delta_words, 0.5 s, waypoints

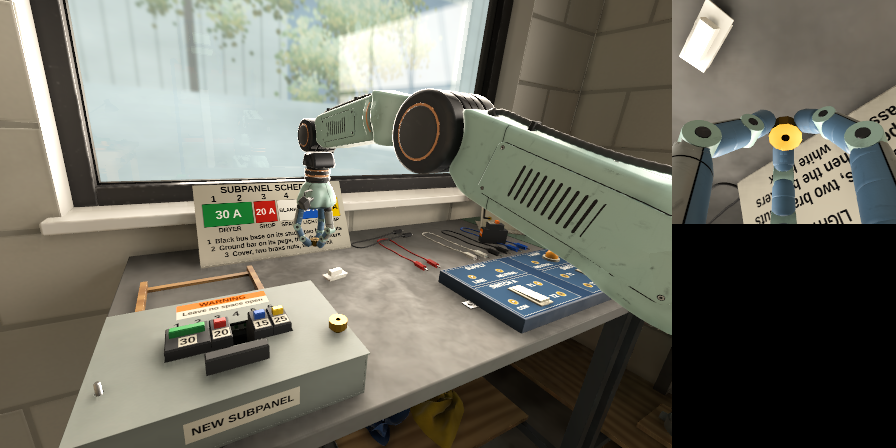R -38 270 716, 0 100 0, -72 0 69, 19, tips 0 -16 146, 15 9 147, -16 9 146. Base. Camera 330, 1 30 95, 100 -5 0

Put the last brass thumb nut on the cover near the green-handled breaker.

R left 3 up 33 near 6 ccw 4 close 15t500513494i483490490m517492491
